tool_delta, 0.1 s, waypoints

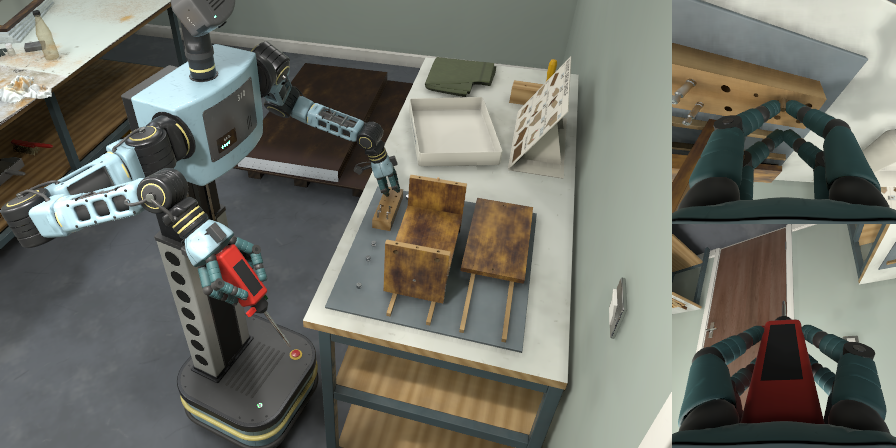R -177 767 723, 62 67 -41, 55 0 84, 35, tips 18 -27 129, 19 24 130, -19 25 130, -19 -25 130. L 154 1209 1569, 34 94 -2, 5 0 100, 3, tips 19 8 131, 19 -10 131, -19 -6 130, -19 6 130. Base. Camera 1277, -2 65 76, 100 3 0

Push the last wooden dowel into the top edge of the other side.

R500500499500500500485t500531486i504455470m505456473r504545472 L496500491500500501497t500493497i500513494m500509496r500491496 B500500500
